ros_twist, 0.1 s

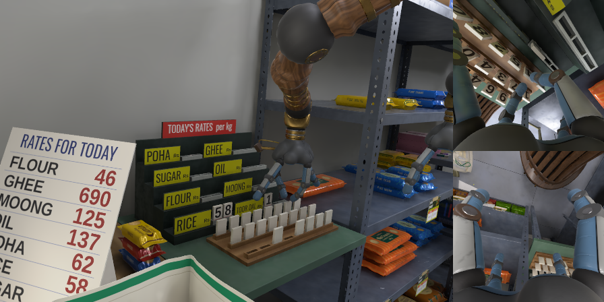R 399 79 181, 0 0 -100, 0 100 0, 195, tips 0 -110 179, 109 0 179, 0 109 179, -109 0 179. L 624 426 86, 0 0 -100, 87 49 0, 16, tips 0 18 179, 146 0 157, 0 -18 179, -145 0 159. Base. Camera -397 847 436, 96 -20 -20, -19 -98 7

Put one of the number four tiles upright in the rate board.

right_twist: {linear: {x: 0.000, y: 0.000, z: 0.000}, angular: {x: 0.00, y: 0.00, z: 0.00}}
right_gripper: {position: 0.195}
right_thumb: {thumb_x: 0.000, thumb_y: 0.000, thumb_z: 0.000}
right_index: {index_x: 0.000, index_y: 0.000, index_z: 0.000}
right_middle: {middle_x: 0.000, middle_y: 0.000, middle_z: 0.000}
right_ring: {ring_x: 0.000, ring_y: 0.000, ring_z: 0.000}
left_twist: {linear: {x: -0.001, y: 0.003, z: -0.062}, angular: {x: 0.00, y: 0.00, z: 0.00}}
left_gripper: {position: 0.015}
left_thumb: {thumb_x: 0.000, thumb_y: -0.016, thumb_z: -0.005}
left_index: {index_x: -0.020, index_y: 0.000, index_z: 0.010}
left_middle: {middle_x: 0.000, middle_y: 0.026, middle_z: -0.010}
left_ring: {ring_x: 0.000, ring_y: 0.000, ring_z: 0.000}
cmd_vel: {linear: {x: 0.000, y: 0.000}, angular: {z: 0.00}}
